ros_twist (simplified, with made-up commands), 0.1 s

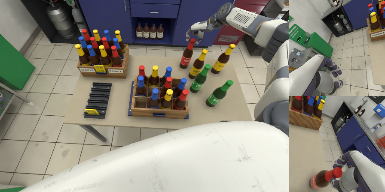R 643 -525 210, 0 1 -100, 91 42 0, 25, tips 16 28 123, 23 67 125, 7 69 124, -10 40 65, -21 39 59. L 501 399 313, 0 0 -100, -98 -18 0, 13, tips 15 -33 125, 24 -61 126, 7 -61 126, -10 -40 66, -21 -39 59. Base. Head -20 61. Camera 112 -23 746, 46 -17 -87, -35 -94 0

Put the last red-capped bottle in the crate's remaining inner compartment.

right_twist: {linear: {x: 0.000, y: -0.001, z: -0.010}, angular: {x: -0.03, y: 0.02, z: 0.04}}
right_gripper: {position: 0.024}
right_thumb: {thumb_x: -0.003, thumb_y: -0.022, thumb_z: 0.000}
right_index: {index_x: 0.001, index_y: 0.024, index_z: -0.004}
right_middle: {middle_x: 0.000, middle_y: 0.000, middle_z: 0.000}
right_ring: {ring_x: 0.000, ring_y: 0.000, ring_z: 0.000}
right_little: {little_x: -0.002, little_y: 0.001, little_z: 0.012}
left_twist: {linear: {x: 0.000, y: 0.000, z: 0.000}, angular: {x: 0.00, y: 0.00, z: 0.00}}
left_gripper: {position: 0.013}
left_thumb: {thumb_x: 0.000, thumb_y: 0.000, thumb_z: 0.000}
left_index: {index_x: 0.000, index_y: 0.000, index_z: 0.000}
left_middle: {middle_x: 0.000, middle_y: 0.000, middle_z: 0.000}
left_ring: {ring_x: 0.000, ring_y: 0.000, ring_z: 0.000}
left_little: {little_x: 0.000, little_y: 0.000, little_z: 0.000}
cmd_vel: {linear: {x: 0.000, y: 0.000}, angular: {z: 0.00}}
head: {pan: 0.00, tilt: 0.00}
